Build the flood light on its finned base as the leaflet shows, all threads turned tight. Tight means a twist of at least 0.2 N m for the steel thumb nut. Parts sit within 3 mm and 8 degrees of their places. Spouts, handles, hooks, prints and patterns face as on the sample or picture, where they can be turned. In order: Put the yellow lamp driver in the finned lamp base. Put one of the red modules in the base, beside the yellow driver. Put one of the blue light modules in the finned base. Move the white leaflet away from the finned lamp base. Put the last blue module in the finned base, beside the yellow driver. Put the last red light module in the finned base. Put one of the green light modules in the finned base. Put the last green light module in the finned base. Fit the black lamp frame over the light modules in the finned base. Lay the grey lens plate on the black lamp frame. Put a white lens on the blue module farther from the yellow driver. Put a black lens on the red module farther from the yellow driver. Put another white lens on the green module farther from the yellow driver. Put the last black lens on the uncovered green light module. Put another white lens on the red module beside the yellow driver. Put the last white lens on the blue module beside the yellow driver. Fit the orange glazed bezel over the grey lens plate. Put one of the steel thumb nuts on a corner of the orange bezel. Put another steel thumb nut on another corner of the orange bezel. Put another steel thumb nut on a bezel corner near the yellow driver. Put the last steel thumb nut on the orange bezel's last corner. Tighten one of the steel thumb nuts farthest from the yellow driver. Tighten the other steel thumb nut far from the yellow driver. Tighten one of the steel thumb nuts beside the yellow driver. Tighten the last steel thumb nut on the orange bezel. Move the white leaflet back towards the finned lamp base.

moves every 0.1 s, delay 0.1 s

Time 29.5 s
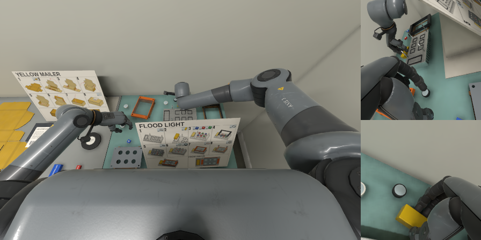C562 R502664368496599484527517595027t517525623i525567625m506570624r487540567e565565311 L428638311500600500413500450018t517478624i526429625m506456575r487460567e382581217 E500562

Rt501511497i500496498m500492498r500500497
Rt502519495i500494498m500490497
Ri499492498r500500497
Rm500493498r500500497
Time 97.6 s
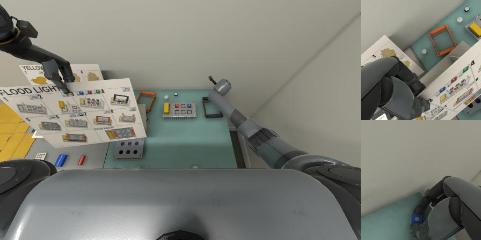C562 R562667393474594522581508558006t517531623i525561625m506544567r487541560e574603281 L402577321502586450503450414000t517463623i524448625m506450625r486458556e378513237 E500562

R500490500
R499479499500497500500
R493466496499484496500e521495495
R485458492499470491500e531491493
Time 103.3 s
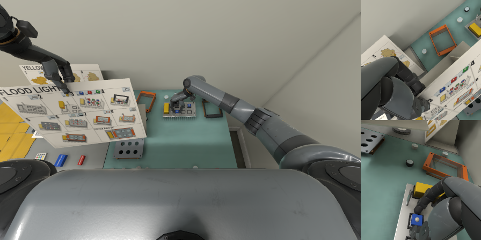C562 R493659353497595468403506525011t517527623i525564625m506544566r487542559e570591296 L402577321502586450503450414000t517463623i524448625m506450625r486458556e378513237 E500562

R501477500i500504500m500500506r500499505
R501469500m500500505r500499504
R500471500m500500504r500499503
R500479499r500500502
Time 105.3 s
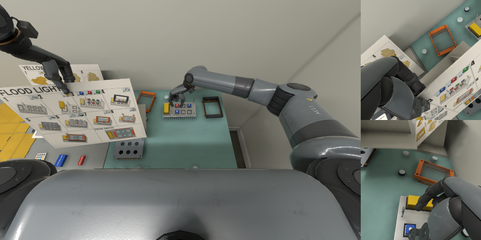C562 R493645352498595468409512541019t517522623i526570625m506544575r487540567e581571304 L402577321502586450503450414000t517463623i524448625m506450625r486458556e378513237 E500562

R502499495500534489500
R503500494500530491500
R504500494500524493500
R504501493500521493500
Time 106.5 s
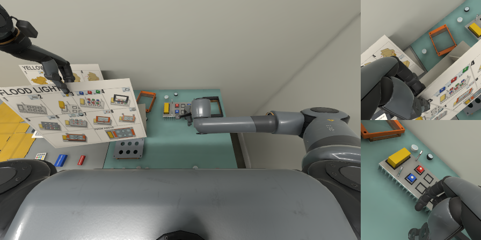C562 R511647324498598479483520596019t517522623i526570625m506544575r487540567e600578287 L402577321502586450503450414000t517463623i524448625m506450625r486458556e378513237 E500562

R532507448505475504500
R532506448505472504500
R532506448505470503500e530460460
R532506448505469503500
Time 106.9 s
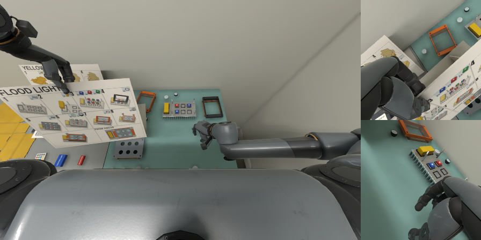C562 R525649301499599487447510584019t517522623i526570625m506544575r487540567e618568268 L402577321502586450503450414000t517463623i524448625m506450625r486458556e378513237 E500562

R532506449504468502500
R532507448504468502500
R532507449505468501500
R531507452505471501500
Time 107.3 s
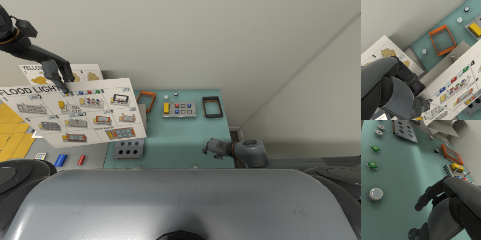C562 R538652279500600495414502551019t517522623i526570625m506544575r487540567e626550251 L402577321502586450503450414000t517463623i524448625m506450625r486458556e378513237 E500562

R525505463503478500500
R518504474501485499500
R509503489500493500500
hold
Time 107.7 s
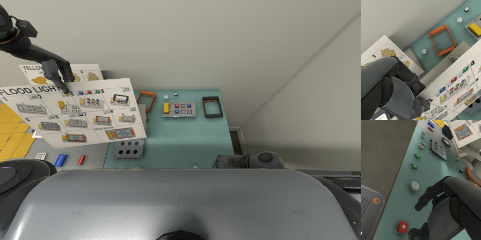C562 R547653265500600500403500524019t517522623i526570625m506544575r487540567e627541241 L402577321502586450503450414000t517463623i524448625m506450625r486458556e378513237 E500562

hold
R501500501500500500500
R501503500500501500500
R500512500500504500500
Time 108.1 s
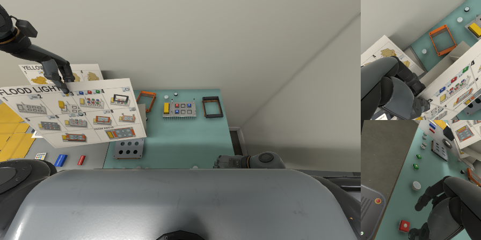C562 R548653265500600500403500523019t517522623i526570625m506544575r487540567e627541240 L402577321502586450503450414000t517463623i524448625m506450625r486458556e378513237 E500562

R499520501500505500500
R499522501500505500500
R500521500500504500500
R500517500
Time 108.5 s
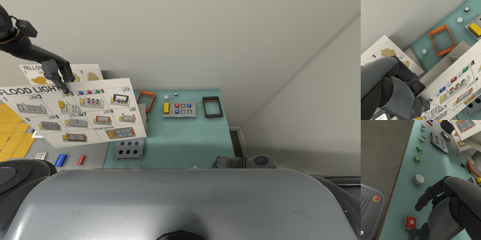C562 R547662265500600500405500530019t517522623i526570625m506544575r487540567e627549238 L402577321502586450503450414000t517463623i524448625m506450625r486458556e378513237 E500562

R500511500
R500505500
hold
hold
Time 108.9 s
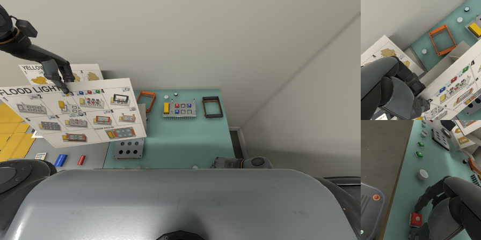C562 R547666265500600500405500531018t517522623i526570625m506544575r487540567e627555237 L402577321502586450503450414000t517463623i524448625m506450625r486458556e378513237 E500562

R501501500
R501502500
hold
hold
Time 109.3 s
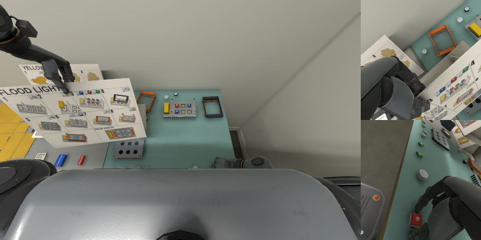C562 R547666265500600500405500530018t517522623i526570625m506544575r487540567e627555237 L402577321502586450503450414000t517463623i524448625m506450625r486458556e378513237 E500562

R501501500t500502500i500499500
R501500500501500499500t500504500i499496500
Rt500504500
Rt500504500
Rt500504500i499495500
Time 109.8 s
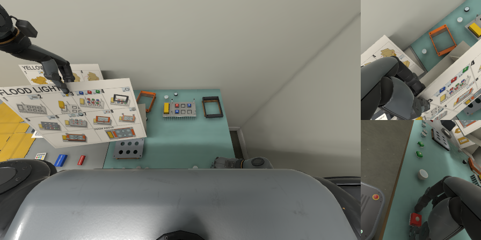C562 R547666265500600501405500530014t517526623i525568625m506544575r487540567e627555237 L402577321502586450503450414000t517463623i524448625m506450625r486458556e378513237 E500562

hold
Rt500503500i499495500
Rt500503501i499494500
Rt500503500i499494499
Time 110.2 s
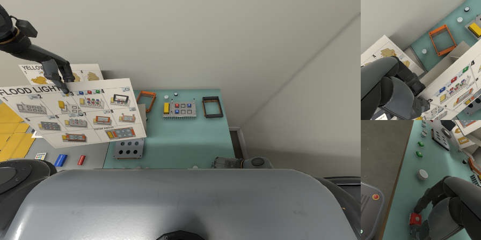C562 R547666265500600501405500530008t517530623i525565625m506544575r487540567e627555237 L402577321502586450503450414000t517463623i524448625m506450625r486458556e378513237 E500562

Rt500504500i499493499
Rt500502499i500496499
Rt501506499i500492498m500500499r500500499
Rt501510497i499488496m500500497r500500497
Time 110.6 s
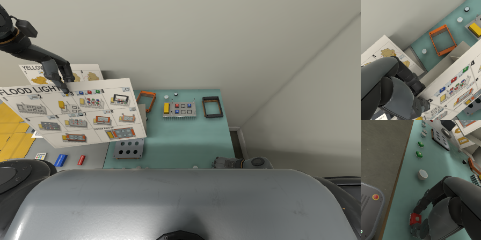C562 R547666265500600501405500530006t516531624i525563626m506544575r487540567e627555237 L402577321502586450503450414000t517463623i524448625m506450625r486458556e378513237 E500562

Rt502512496i499486495
R501499500m500500497r500500497
R500492500t502512497m500500497r500500497
R500487500500501500500m500500497r500500497
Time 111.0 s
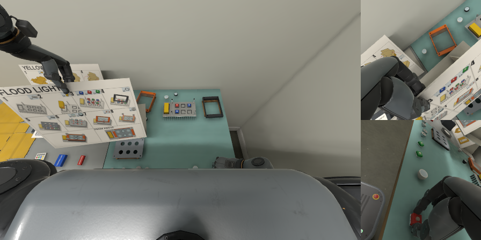C562 R548665265501600501405500531004t516532623i525561625m506544571r487540563e627554237 L402577321502586450503450414000t517463623i524448625m506450625r486458556e378513237 E500562

R506500501500507500500m500500497r500500497
R512519503500514500500
R511526509500518500500t504512497m500500497r500500497
R502524528501522499500t503513496m500500497
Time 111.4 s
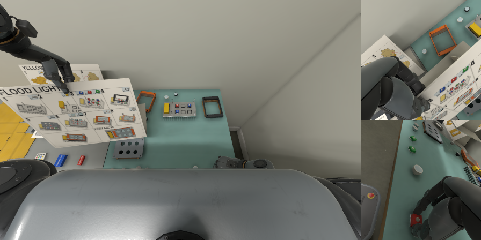C562 R550666266500600500410500543004t515532623i525560625m506544568r487540560e627555231 L402577321502586450503450414000t517463623i524448625m506450625r486458556e378514237 E500562

R501501501500500500500
R500501500499497502500m500500497r500501499
L503499506
R499502500501499501500
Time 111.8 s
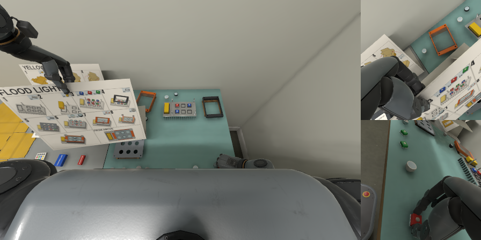C562 R550666267500600498413501549005t515531623i525560625m506544564r487541558e626556229 L402577321502586450503449414000t517463623i524448625m506450625r486458556e378513237 E500562

Rm500501499r500501499
R499499498500500500500
hold
R500500501 L501500502
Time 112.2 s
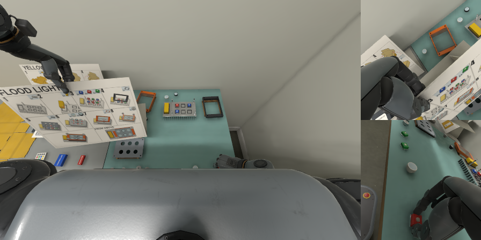C562 R549666268499600498413500550005t515531623i525560625m506545563r487542557e626556229 L402577321502587450503450414000t517463623i524448625m506450625r486458556e378513238 E500562

hold
hold
hold
Rt502508498i499492497r500501500
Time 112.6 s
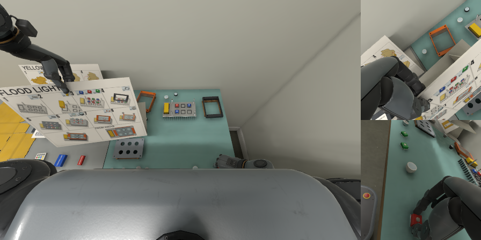C562 R549666267499600498413500549005t515531623i525560625m506545563r487542557e626556229 L402577321502586450503450414000t517463623i524448625m506450625r486458556e378514237 E500562

R501500501501500500500t501502500i500498500r500501500
R501501501t500499500i500501500r500499500
Rt500499500i500501500r500499500 L501499500
Rt500498500i500502500
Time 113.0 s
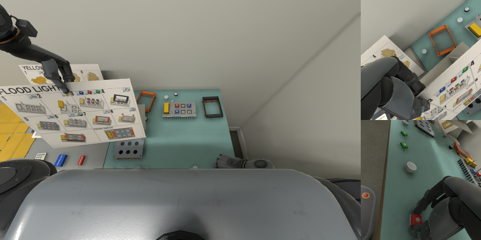C562 R550666268499600499413500549007t514529623i525560625m506545563r487542557e626556228 L402577321502586450503450414000t517463623i524448625m506450625r486458556e378514237 E500562

Rt500498500i500503500
Rt501493500i501509500m500499503r500500502
Rt502491500i501512500m500500506r500499505
Rt503490500i501512500m500500506r500499505
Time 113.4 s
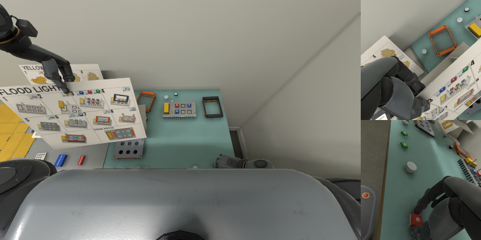C562 R550666268499600499413500549012t515526623i525565624m506545564r487541558e626556228 L402577321502586450503450414000t517463623i524448625m506450625r486458556e378514237 E500562

Rt503492500i501509500m500500506r500499506
Rm500500505r500500505
Rt500501500i500501500m500499506r500500505
Rt500507500i500498500m500499503r500500502
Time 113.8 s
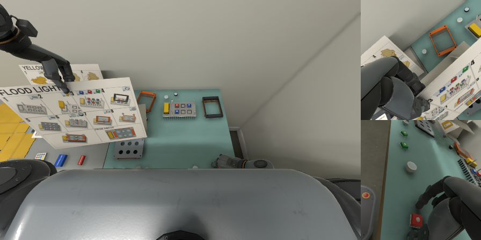C562 R550666268499600499413500549025t518518623i526574624m506544572r487540565e626556228 L402577321502586450503450414000t517463623i524448625m506450625r486458556e378514237 E500562

Rt500512499i500493500m500499499r500500499
Rt500515498i499489499m500500497r500500497
Rm500500497
Rt499495501i500502501m500500499r500500499
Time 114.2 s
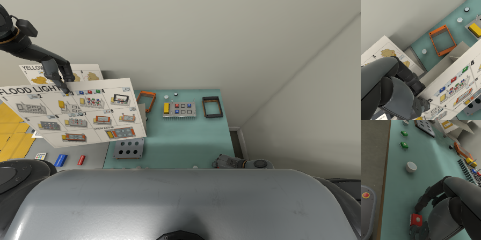C562 R550666268499600499413500549009t518530622i525566624m506544572r487540564e626556228 L402577321502586450503450414000t517463623i524448625m506450625r486458556e378514237 E500562

Rm500500503r500500503
Rt500490502i501507502
Rt500501501i500499501
Rt500506500i500496500
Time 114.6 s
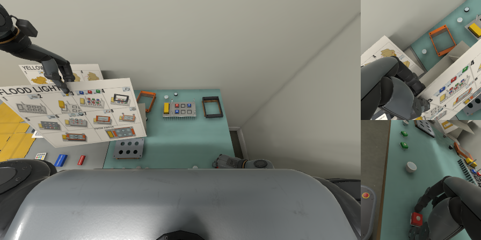C562 R550666268499600499413500549016t517523624i525568625m506544574r487540566e626556228 L402577321502586450503450414000t517463623i524448625m506450625r486458556e378514237 E500562

Ri500495500
Rt500507500i499494500
Rt500505500i499494500
Rt500504500i499493500
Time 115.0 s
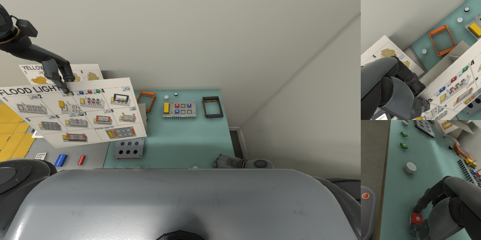C562 R549666268499600499413500549007t517531624i525565626m506544575r487540567e626556228 L402577321502586450503450414000t517463623i524448625m506450625r486458556e378514237 E500562

Ri499491499
Rt500504499i499493498
Rt501508498i499489496m500500498r500500497
Rt502513496i499486494m500500497
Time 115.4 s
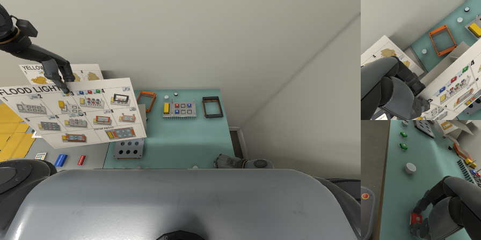C562 R549666268499600499413500549005t516532624i525562626m506544575r487540567e626556228 L402577321502586450503450414000t517463623i524448625m506450625r486458556e378514237 E500562

Rr500500497
Rt502513496i499486495m500500497r500500497
Rm500500497r500500497
Rm500500497r500500497
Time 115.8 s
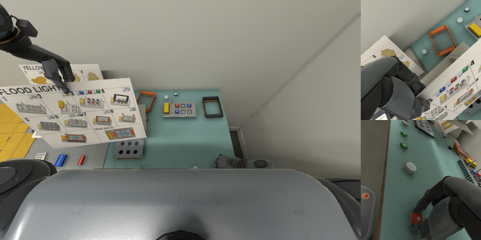C562 R549666268499600499413500549003t515533623i525562625m506544571r487540563e626556228 L402577321502586450503450414000t517463623i524448625m506450625r486458556e378514237 E500562

hold
Rt504512496m500500497r500500497
hold
hold
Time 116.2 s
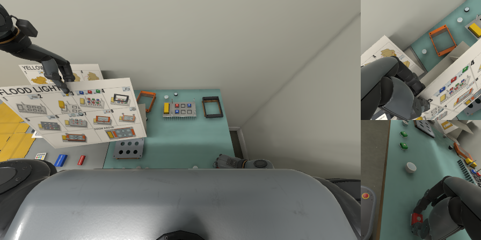C562 R549666268499600499413500549003t515533623i525562625m506544568r487540559e626556228 L402577321502586450503450414000t517463623i524448625m506450625r486458556e378514237 E500562

R501492499m500500497r500501498
R500484502500502499500
R490478519500510499500
R480476536501519500500m500501499r500501499
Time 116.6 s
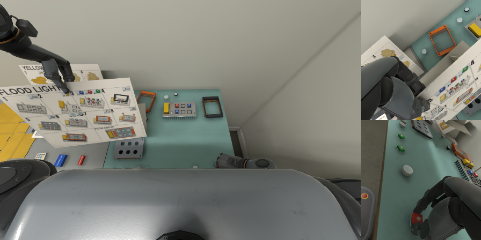C562 R549662269500600499415501552004t516533623i525562625m506544564r487541557e626553229 L402577321502586450503450414000t517463623i524448625m506450625r486458556e378514237 E500562

R475480547501524500500
R472486550500525500500
R471489550500525500500
R471490551500525499500e482556523
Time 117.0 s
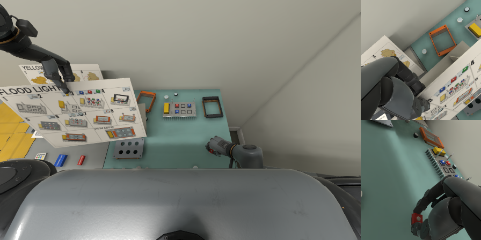C562 R538654289499600499438500578004t516533623i525562625m506545564r487542556e626561237 L402577321502586450503450414000t517463623i524448625m506450625r486458556e378514237 E500562

R471490552501525499500e475558528
R470491552501526500500e467557530
R470491553501526500500e459554533
R470490553501526500500e452548536
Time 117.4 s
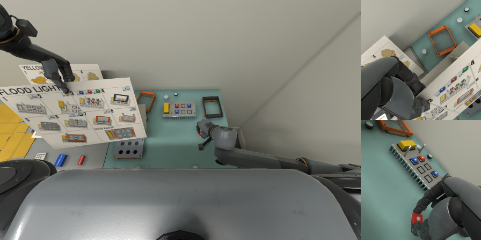C562 R525650312500600499472501596004t516533623i525562625m506545564r487542556e615585248 L402577321502586450503450414000t517463623i524448625m506450625r486458556e378514237 E500562

R471490552501526500500e447540539
R471490552501526499500e443531540
R471490552501525499500e439522540
R471490550501524500500e441512538
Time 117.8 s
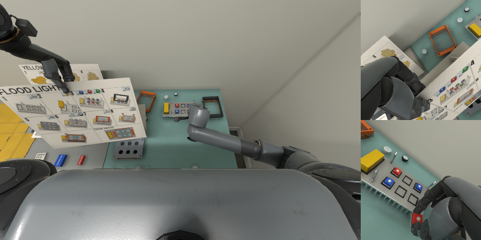C562 R512646335500600499510501600004t516533623i525562625m506545564r487542556e593603265 L402577321502586450503450414000t517463623i524448625m506450625r486458556e378514237 E500562

R477493540501520500500
R485495527501514500500
R494497514501507500500 Lt503474488i499513495m500510495
hold
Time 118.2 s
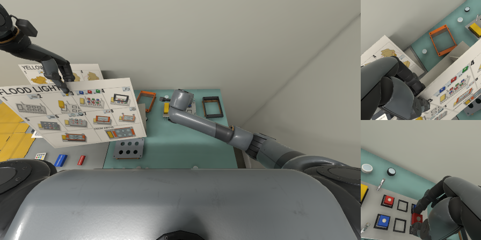C562 R504643350500600499535501594004t516533623i525562625m506545564r487542556e572606278 L403577321502586450503450414000t517463623i524448625m506450625r486458556e379514237 E500562

hold
hold
R499511499501499501500
R498522499501498501500
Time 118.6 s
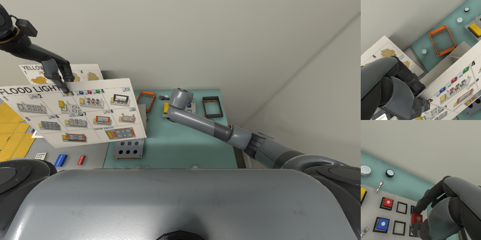C562 R503643351500600500535500594004t516533623i525562625m506545564r487542556e570606279 L402577321502586450503450414000t517463623i524448625m506450625r486458556e378514237 E500562

R499526500500498501500
R499524500500498501500
R500520499t505513497r500501500
R500514499
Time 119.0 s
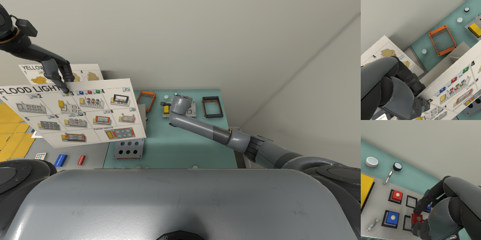C562 R502654350499600500532500595004t516533623i525562625m506545564r487542556e571607276 L402577321502586450503450414000t517463623i524448625m506450625r486458556e378514237 E500562

R500507500
hold
hold
hold
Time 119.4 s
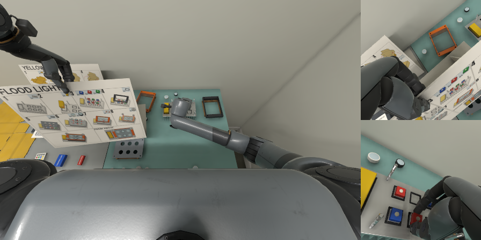C562 R503657350499600500532500595004t518532624i525562625m506545564r486543556e570608276 L402577321502586450503450414000t517463623i524448625m506450625r486458556e378514237 E500562

hold
Rt502513496
R500500500500498500500
R501500500500496500500e505497504
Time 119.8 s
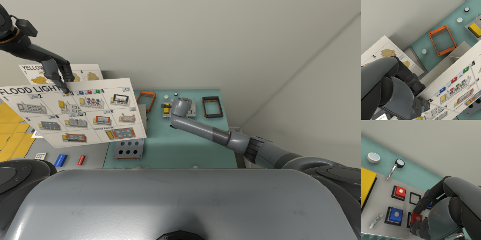C562 R503657350499600500532500595004t517532624i525562625m506545564r486543556e570608276 L402577321502586450503450414000t517463623i524448625m506449625r486458556e378514237 E500562

R501501500
R501503500
R500504499499500500500
R500503499
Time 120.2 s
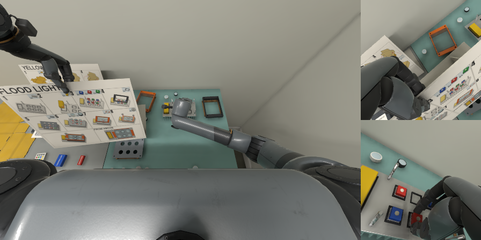C562 R503658350499600500529500596004t517533624i525562625m506545564r486543556e572607276 L402577321502586450503450414000t517463623i524448625m506450625r486458556e378514237 E500562

hold
hold
Rt502510497i499489497
R500500500t501503499i500496499
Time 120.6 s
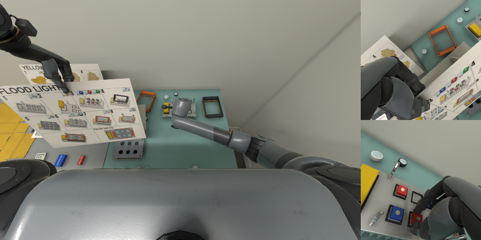C562 R503658350499600499529501596004t517533624i525562625m506545564r486543556e572607276 L402577321502586450503450414000t517463623i524448625m506450625r486458556e378514237 E500562

Rt500499500i500501500
Rt500499500
Rt500498500i500502500
Rt500498500i500502500
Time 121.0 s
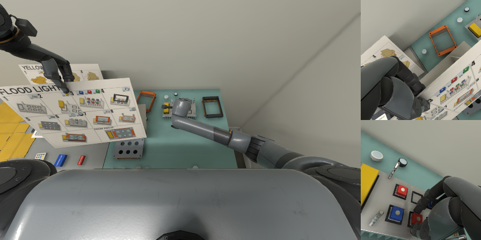C562 R503658350499600499529501596007t516531624i525563626m506545564r486543556e572607276 L402577321502586450503450414000t517463623i524448625m506449625r486458556e378514237 E500562

Rt500497500i500504500
hold
R500498500i500501500m500500501r500500501
R500491500t500494500i500505500m500499505r500499505
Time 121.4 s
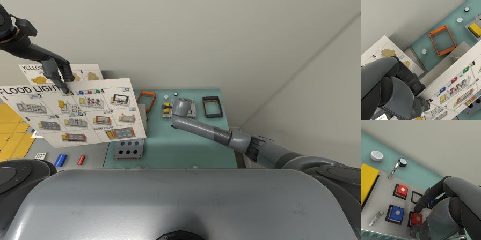C562 R503658350499600499529501596012t516528624i525567626m506545564r486543556e572607276 L402577321502586450503450414000t517463623i524448625m506449625r486458556e378514237 E500562

R500483497500498500500m500498507r500497506
R499482478500485500500i500503500m500499508r500498507
R497484455501471500500m500500506r500499505e540493484
R496491442501463500500m500501504r500500504e547488481
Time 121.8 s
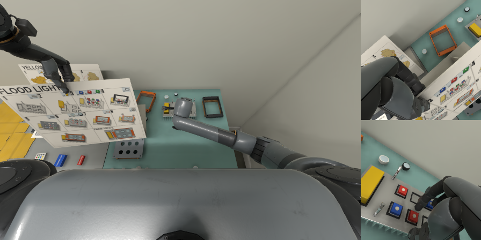C562 R502652344499600499514501599018t516523624i526571626m506543571r487541563e576606275 L403577321502586450503450414000t517463623i524448625m506450625r486458556e378514237 E500562

R495498437500460500500e545485480
R494502436500460500500e541482482
R494503436500460500500m500500501e536479487
R494504436499460499500e531478492
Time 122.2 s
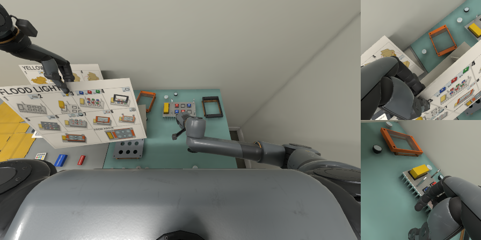C562 R499651317499600501457499590018t516522624i526570626m506544574r487541566e594600267 L402577321502586450503450414000t517463623i524448625m506449625r486458556e378514237 E500562

R494503437499461500500e525478497
R494503437499460500500e519478502
R494503436499460500500e513480508
R494503435499460500500e507483514
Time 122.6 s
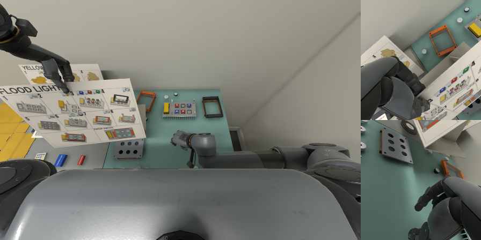C562 R497652289500600501414500550018t516522624i526570626m506544575r487541566e606592265 L402577321502586450503450414000t517463623i524448625m506450625r486458556e378514237 E500562

R495504438499461500500e500487519
R496503450499468499500e496491520
R497502465499478499500e493496517
R498501481499488500500
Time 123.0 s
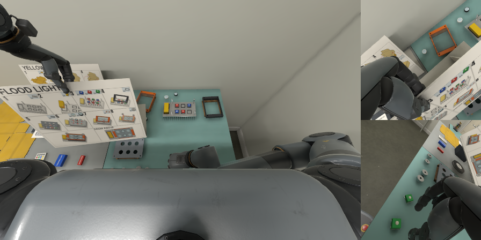C562 R495653266500600501400500502018t516522624i526570626m506544575r487541566e606586271 L402577321502586450503450414000t517463623i524448625m506450625r486458556e378514237 E500562

R500500493
hold
hold
R501511501500497500500
